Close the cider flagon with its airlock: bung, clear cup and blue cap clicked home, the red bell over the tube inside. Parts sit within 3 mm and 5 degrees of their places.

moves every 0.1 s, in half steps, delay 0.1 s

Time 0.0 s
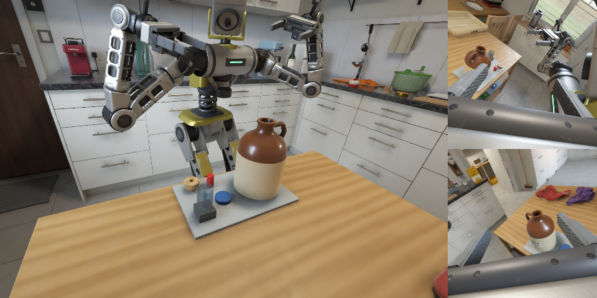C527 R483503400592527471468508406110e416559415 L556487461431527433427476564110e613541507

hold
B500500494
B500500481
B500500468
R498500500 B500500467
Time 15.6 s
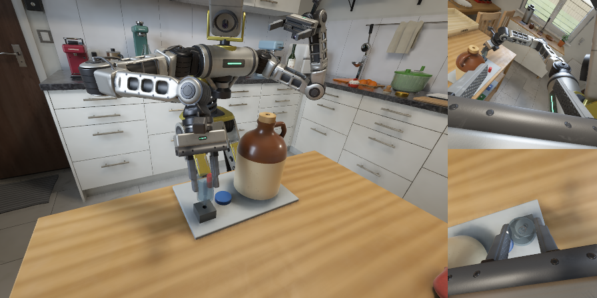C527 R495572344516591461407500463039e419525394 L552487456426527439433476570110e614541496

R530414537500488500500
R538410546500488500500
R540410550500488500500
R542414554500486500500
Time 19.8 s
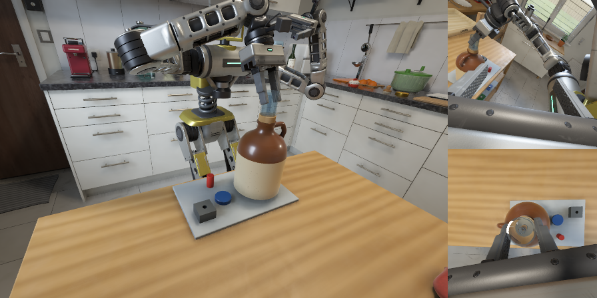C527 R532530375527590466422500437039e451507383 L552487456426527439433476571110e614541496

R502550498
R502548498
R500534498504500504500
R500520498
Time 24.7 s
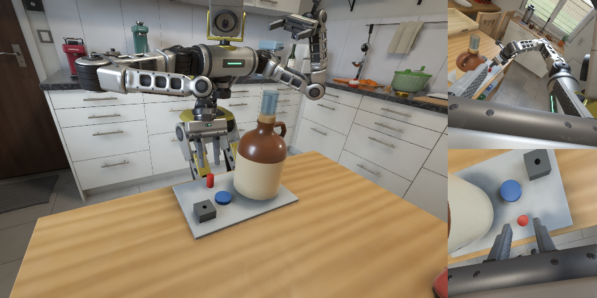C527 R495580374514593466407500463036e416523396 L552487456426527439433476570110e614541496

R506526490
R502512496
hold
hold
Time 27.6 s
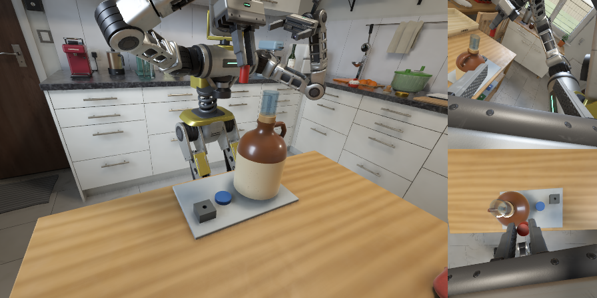C527 R517510378521593471420500440021e440494388 L552487456426527439433476570110e614541496

R554504510
R532502505
R514502501
hold
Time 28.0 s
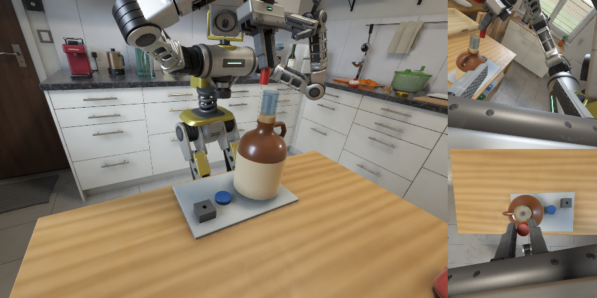C527 R528511379523593472422500438021e451492387 L552487456426527439433476570110e614541496

hold
hold
R504500496
R508500490
R511502484
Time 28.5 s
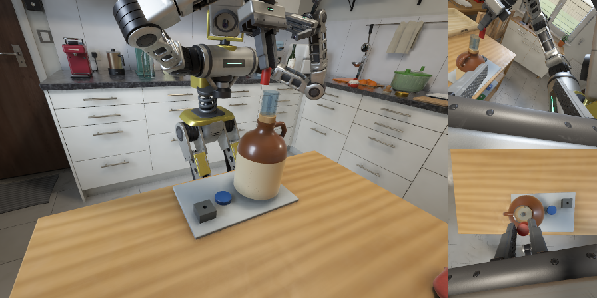C527 R528511379523593472422501438021e452492386 L552487456426527439433476570110e614541496

R515506481498498500500
R515514485
R511522488
R506528492
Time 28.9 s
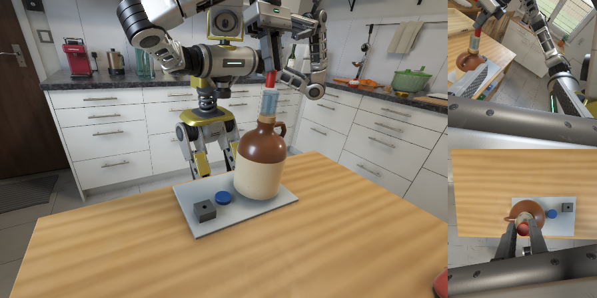C527 R531512376523593471422500437021e454492386 L552487456426527439433476570110e614541496

R502532496
R500532498
R500530500
R500522500
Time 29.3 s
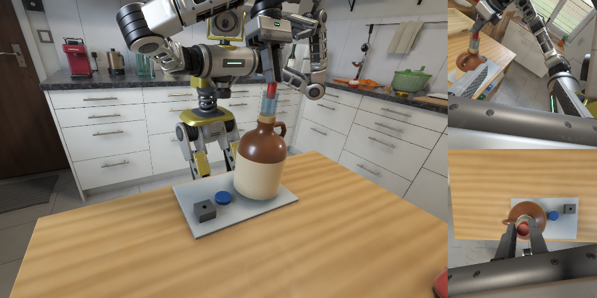C527 R532519374523593471422500437021e453495385 L552487456426527439433476570110e614541496

R500514500
R500508500
R500502500
hold
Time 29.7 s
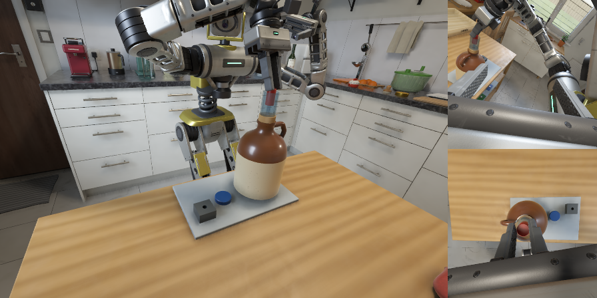C527 R532522374523593471422500437021e452497385 L552487456426527439433476570110e614541496

hold
hold
R500500500500500500512
hold
hold
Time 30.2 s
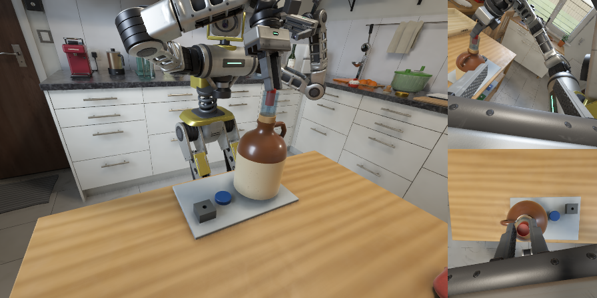C527 R532522374523593471422500437033e452497385 L552487456426527439433476570110e614541496

hold
R498498498500500500528
R488488493502498500500
R473478485502496500500
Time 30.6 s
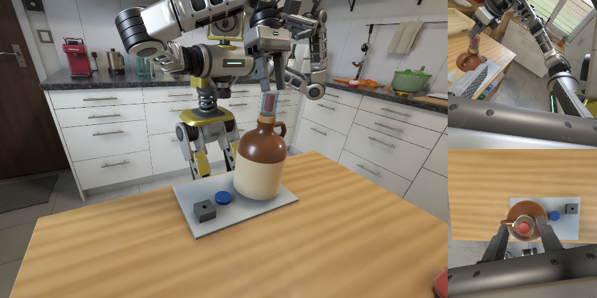C527 R532522374523593471422500437061e452497385 L552487456426527439433476570110e614541496

R449486470502488502500
R426502457502478504500
R414524450504472506500
R414544452504468506500
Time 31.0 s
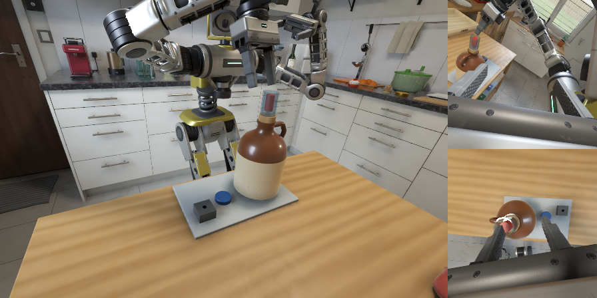C527 R522520368524594475428500431061e443499386 L552487456426527439433476570110e614541496

R428568459504466506500
R443588468504464506500
R463602482504466508500
R480610491502470508500e472526511
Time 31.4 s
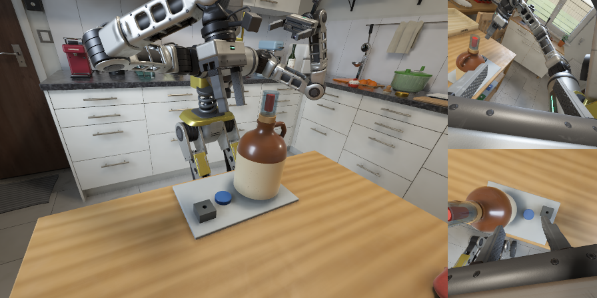C527 R506533359526595484447500415061e429508389 L552487456426527439433476570110e614541496

R492614498502472506500e482528507
R498612500502472504500e492530502
R500614502502474506500e498528500
R500612502500476506500
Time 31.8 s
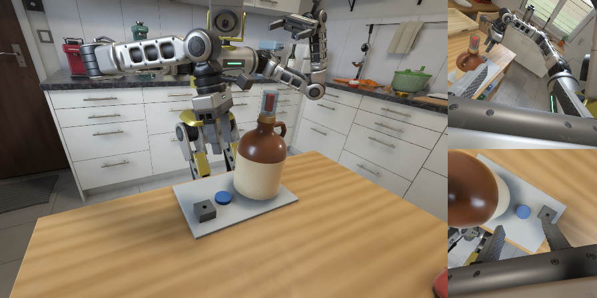C527 R503557358524597492467500406061e424515390 L552487456426527439433476570110e614541496

R500598502500478504500
R498578500500482504500
R500548500500488502500
R500524500
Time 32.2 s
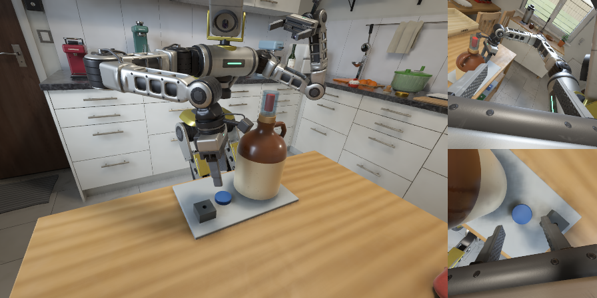C527 R503578359521598496483500401061e426520390 L552487456426527439433476570110e614541496

R500508500500498500500
hold
hold
R504514500
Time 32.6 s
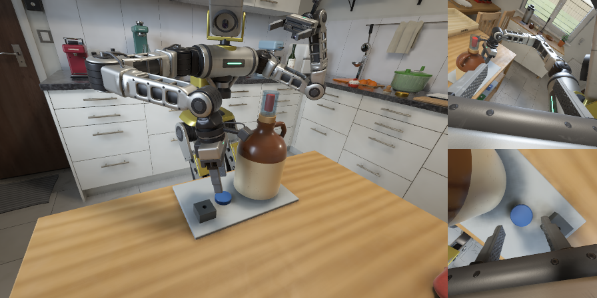C527 R503582359521598497486500401061e426521390 L552487456426527439433476570110e614541496

R508532500
R512550499
R512554499
R510544500
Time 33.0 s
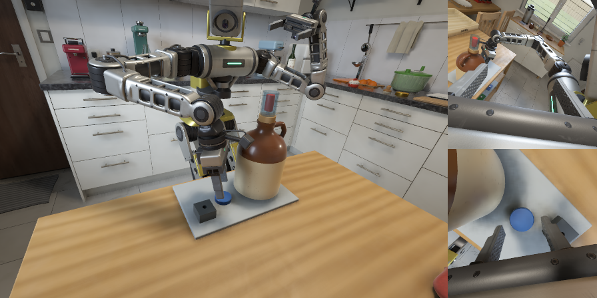C527 R505588359521598497486500401061e428523389 L552487456426527439433476570110e614541496

R506530500
R502514500
hold
hold
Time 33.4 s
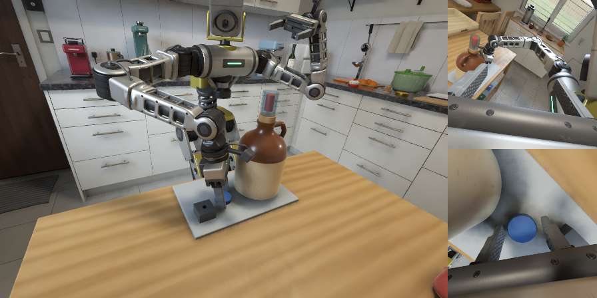C527 R506595359521598497486500401061e430526388 L552487456426527439433476570110e614541496

hold
R500500500500500500460
R500500500500500500460
R500500500500500500460
R500500500500500500490
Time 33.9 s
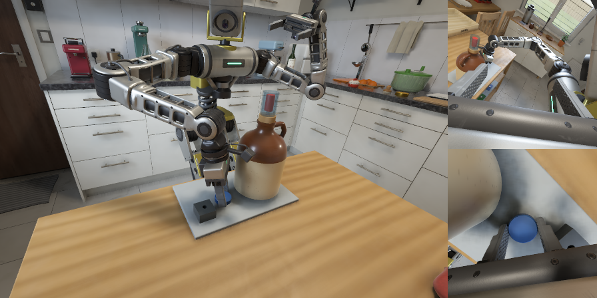C527 R506595359521598497486500401046e430525388 L552487456426527439433476570110e614541496

R500488500500500500490
R500470500500502500490
R498442498
R494416496500504500500
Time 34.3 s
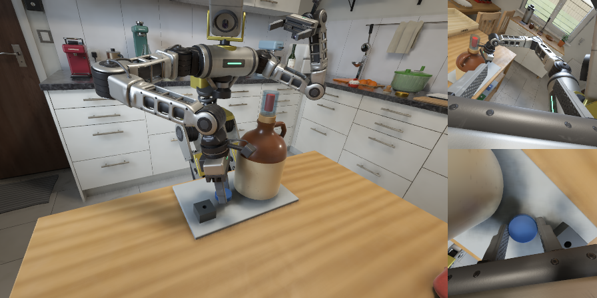C527 R506590359521598497485500401046e430525388 L552487456426527439433476570110e614541496

R492398494500508500500e488464503
R492392494500508500500
R492390494502508500500
R490390494502508502500
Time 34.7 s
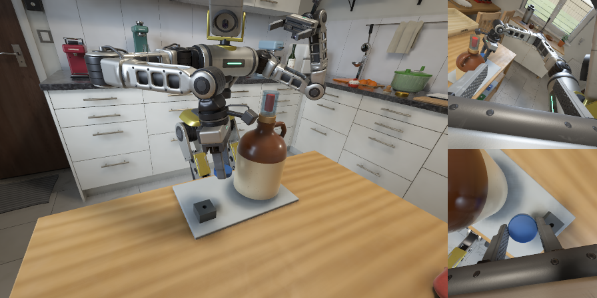C527 R505569358521598495480500402046e427518389 L552487456426527439433476570110e614541496

R490390492500510502500
R492392494500508500500
R494392496500508500500
R500392502500510500500
